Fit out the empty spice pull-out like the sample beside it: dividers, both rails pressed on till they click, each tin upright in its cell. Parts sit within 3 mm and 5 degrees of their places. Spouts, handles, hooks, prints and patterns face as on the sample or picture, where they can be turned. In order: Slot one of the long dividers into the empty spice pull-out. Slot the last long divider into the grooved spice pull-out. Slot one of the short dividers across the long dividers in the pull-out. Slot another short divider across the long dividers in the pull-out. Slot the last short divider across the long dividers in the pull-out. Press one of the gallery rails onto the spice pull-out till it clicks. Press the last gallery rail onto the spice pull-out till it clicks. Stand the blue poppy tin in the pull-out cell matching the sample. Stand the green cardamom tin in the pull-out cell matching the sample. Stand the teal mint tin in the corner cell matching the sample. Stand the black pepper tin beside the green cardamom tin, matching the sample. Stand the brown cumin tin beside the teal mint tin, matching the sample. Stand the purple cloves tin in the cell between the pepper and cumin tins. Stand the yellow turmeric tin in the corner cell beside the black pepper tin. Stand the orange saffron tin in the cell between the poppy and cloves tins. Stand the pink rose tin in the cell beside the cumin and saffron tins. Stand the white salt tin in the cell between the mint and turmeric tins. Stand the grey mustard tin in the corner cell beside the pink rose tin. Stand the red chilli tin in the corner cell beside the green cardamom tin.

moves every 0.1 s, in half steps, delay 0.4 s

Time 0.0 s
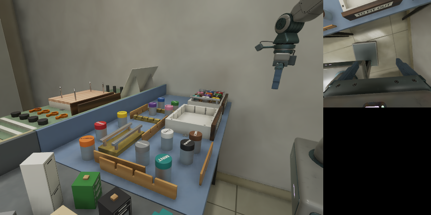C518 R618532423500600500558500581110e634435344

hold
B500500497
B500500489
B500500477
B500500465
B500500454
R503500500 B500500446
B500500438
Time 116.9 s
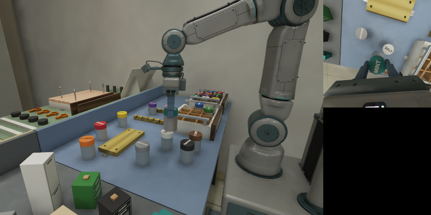C518 R509551389500600499514501599048e594468388

R510498552502536499500
R509500550500536500500
R509500550500538500500
R509500550500538500500
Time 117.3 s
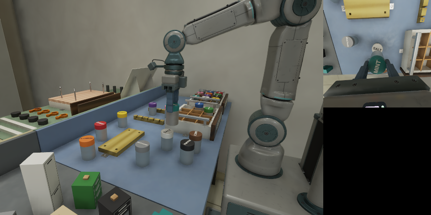C518 R511551400500600499541501591048e595468388

R510500552501538502500
R510500552501538502500
R512498551500538500500
R509500550500538500500
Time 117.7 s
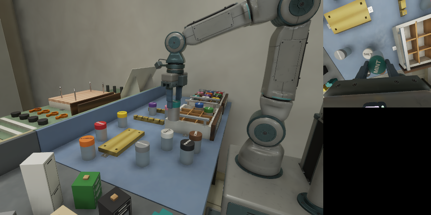C518 R513551411500600500565500576048e595468388

R509500550500538500500
R509500550500538500500
R510500552502538499500
R510500552502538499500
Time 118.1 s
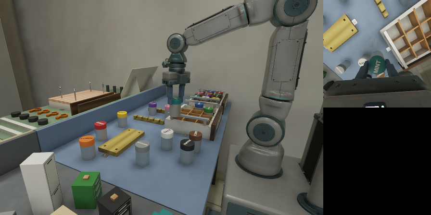C518 R515551422499600499584501554048e595468389

R509498550500538500500
R509498550500538500500
R509500550501536502500
R509504550501532502500
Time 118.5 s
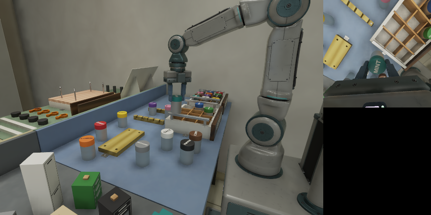C518 R517551433499600500596500528048e593468392

R509506548500528500500
R505514535500516500500
R503520518
R502514506
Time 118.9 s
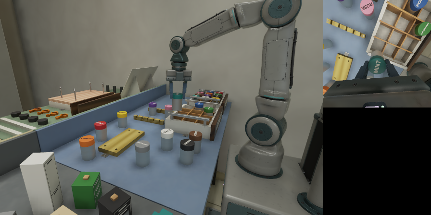C518 R520551444499600500600501501048e591468395

hold
hold
hold
R500512500
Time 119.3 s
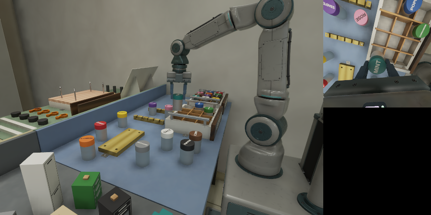C518 R521554450499600500600501491048e588469398

R501530497500502500500
R501554497
R499570498
R500572500
R500564500
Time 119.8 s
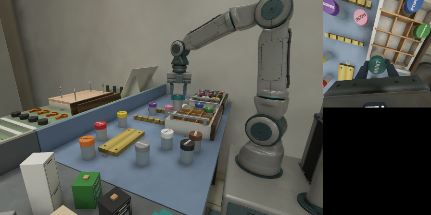C518 R521555450499600500600501491048e588469398

R500544500
R500526500
hold
R500502500
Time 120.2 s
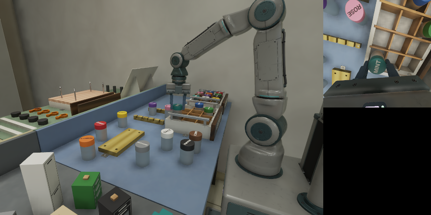C518 R521569450499600500600501490048e584469402

hold
hold
R500500500500500500510
R500500500500500500506
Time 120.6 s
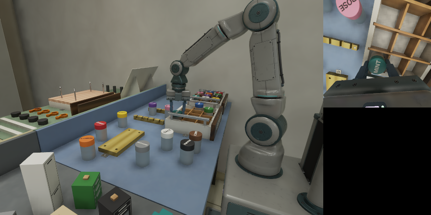C518 R521575450499600500600501490048e582470404

hold
hold
hold
hold
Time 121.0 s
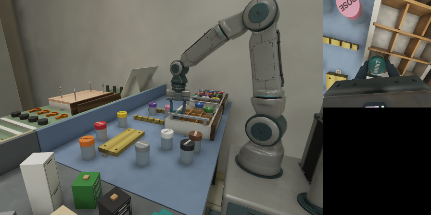C518 R521575450499600500600501490058e582470404

R500486500
R500470500
R500452496
R501442487
R503448460
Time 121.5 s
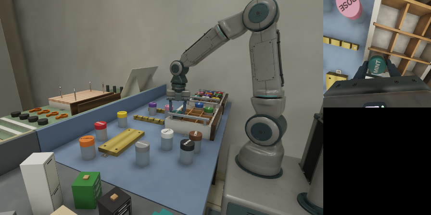C518 R521575450499600500600501490054e582470404

R503464432
R503480410499502498500
R504492402499502498508
R504498397
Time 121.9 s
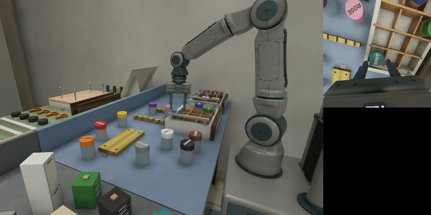C518 R521565448499600500600501490054e585469400

R503500395500502500514
R504500397e530502462
R504500397
R504500397498502501500
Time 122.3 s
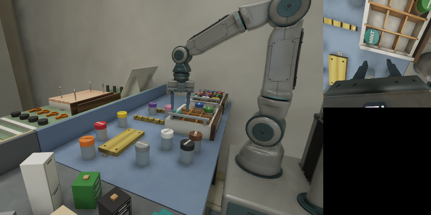C518 R521561428500600500599500489062e593468392

R502500398
R503502400
R502506402499502498500
R502516419
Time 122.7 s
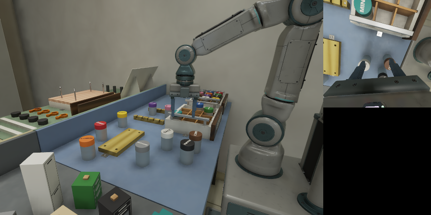C518 R522561406499600500599501488069e600468384

R501524444
R501526471498500501500
R501522491
R500512500
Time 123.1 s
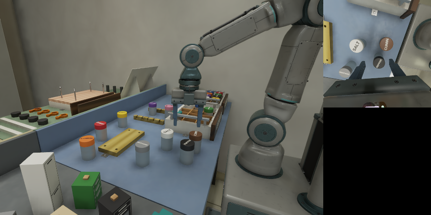C518 R523562384500600500599500487069e604469380

hold
R500500500
hold
R500502500
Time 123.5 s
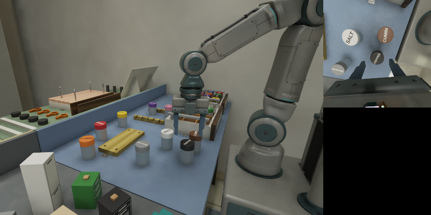C518 R523567379500600500599500487069e602469381

R500512500
R501524502
R501542502
R501552502
R498546501
R500530500
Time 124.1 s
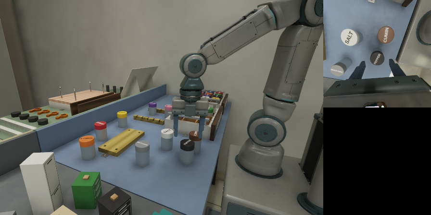C518 R523568379500600499599500487069e602469382

hold
R500502500
hold
R500500500500500500460
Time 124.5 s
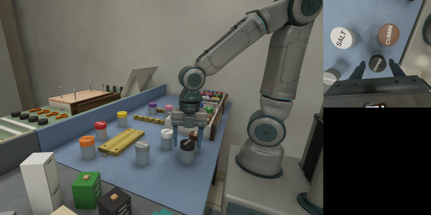C518 R523578379500600499599500487069e595468385

R500500500500500500460
R500500500500500500460
R500500500500500500490
R500500500500500500490
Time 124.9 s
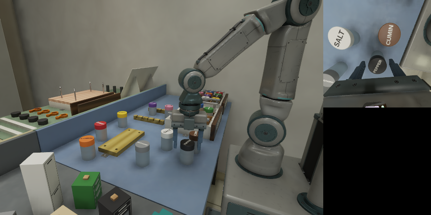C518 R523579379500600500599500487069e594468386

R500500500500500500490
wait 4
R500484500
R501462502
R502430506
R507408512500498500500
R518406534500494500500
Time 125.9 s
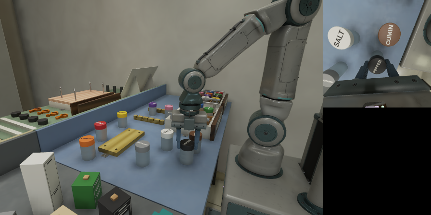C518 R523579379500600500599500487047e594468386

R529416557500492500500
R538436579500492500500
R545454590501492497500
R548472597501492497500
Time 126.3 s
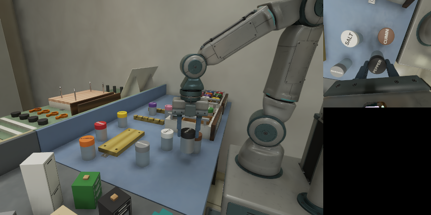C518 R523565380499600499599500487047e604469381

R547482602502492499500
R550492603502492499500
R550498603501492497500
R548500604501492497500
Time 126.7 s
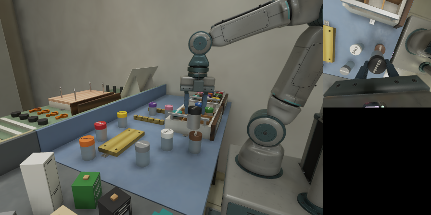C518 R531551395499600499600501493047e615471375

R548500604502492499500
R550500603502492499500
R550504603502492499500
R543510597502492499500
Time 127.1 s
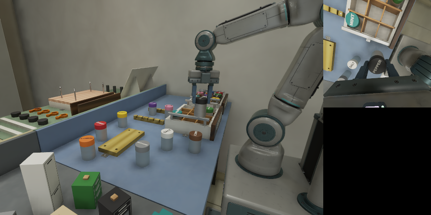C518 R542548417499600499600501499047e617472374

R537518582502494499500
R523526553
R512528523
R503520507
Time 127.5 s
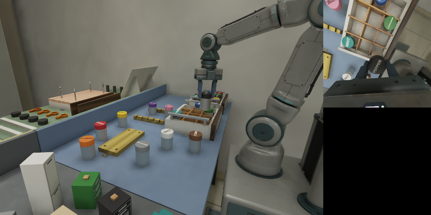C518 R552548439499600500600501505047e614470378

hold
hold
hold
R499512498
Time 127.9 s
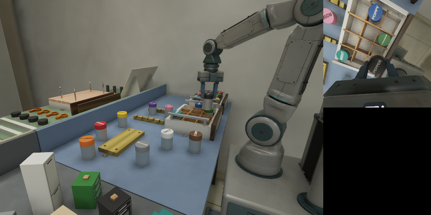C518 R558553451499600500600500508047e609469383

R499530498
R499552498
R500570500498498501500
R500572500
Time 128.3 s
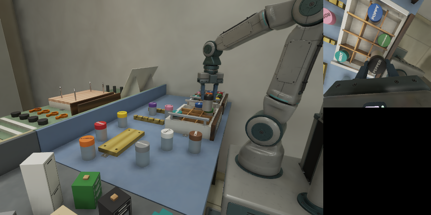C518 R558554451500600501600500508047e609469383

R500564500500500500500
R500544500
R500526500
R500510500
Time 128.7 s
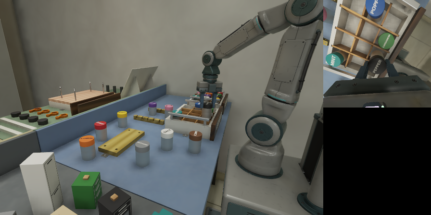C518 R558566451499600500600501509047e606468386

hold
hold
R500500500500500500510
R500500500500500500506
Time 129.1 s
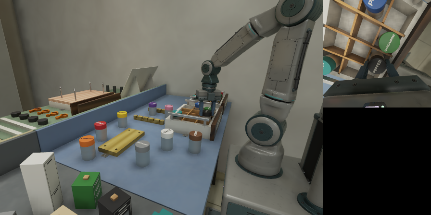C518 R558575451500600500600500508047e601468390

hold
hold
hold
hold
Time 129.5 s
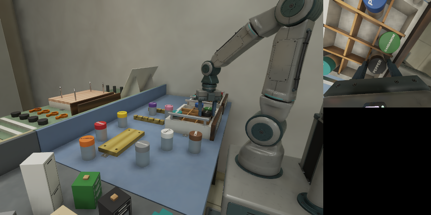C518 R558575451500600500600500508056e601468390

R500484500
R500468500
R501450497
R496442491
R487450467
R474466441500500500503
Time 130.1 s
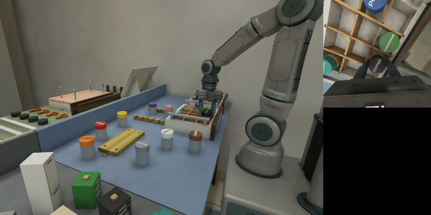C518 R558573451500600500600500508053e602468390

R464482422
R460494411499500498509
R458500407
R458500405498498501505
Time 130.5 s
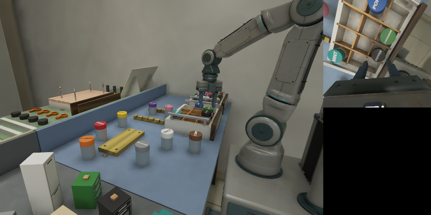C518 R556562446499600500600501509054e608469384

R458500405
R458500405
R456502406
R457506409
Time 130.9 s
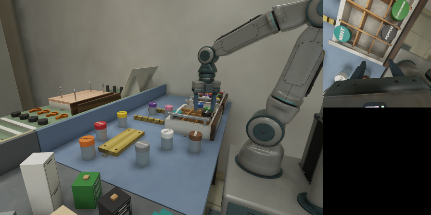C518 R547561427500600500600500509071e614470379

R464516426
R474526446
R486526471
R496520491
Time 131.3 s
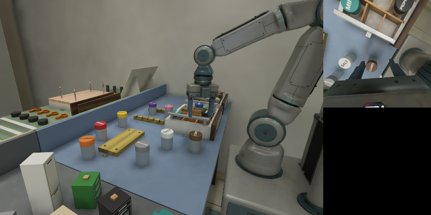C518 R538561406500600500600500510070e616471377

R500512500
hold
hold
R500500500
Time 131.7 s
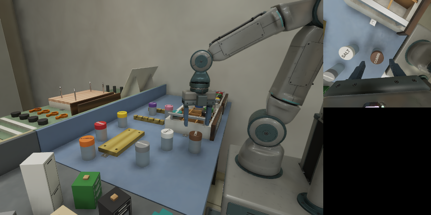C518 R534565396500600500600500510070e612470379

R500502500
R500512500
R498524501501498502500
R498542501
R500554500
R500546500
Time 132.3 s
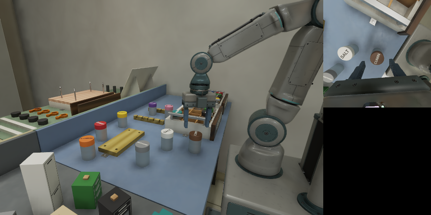C518 R534567396500600499600500510070e612470379

R500530500
hold
R500504500
hold
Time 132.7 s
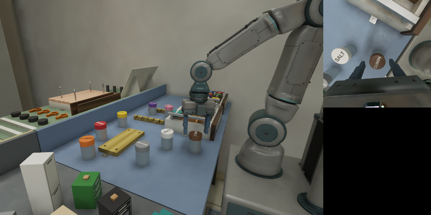C518 R533575396499600500599501510070e607469382

R500500500500500500460
R500500500500500500460
R500500500500500500460
R500500500500500500490
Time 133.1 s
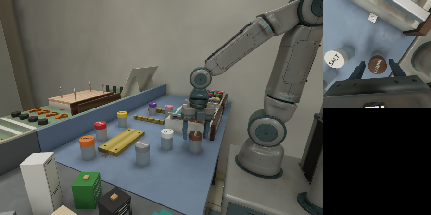C518 R533579396499600500599501510070e604469383

R500500500500500500490
R500500500500500500490
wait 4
R500482500
R501462502
R500434511
R498414522500504500500
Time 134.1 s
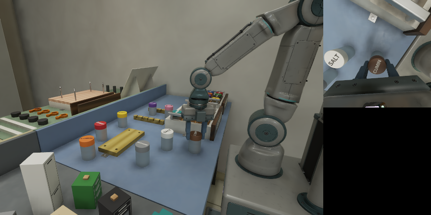C518 R533579396499600500599501510047e604469383

R496410545
R495420567502504499500
R493440589499504498500
R491458601500506500500
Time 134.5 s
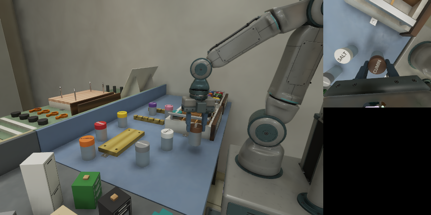C518 R533569398499600500599501510047e609469380

R491474607
R491486607502504499500
R490494610502504499500
R489498612500504500500
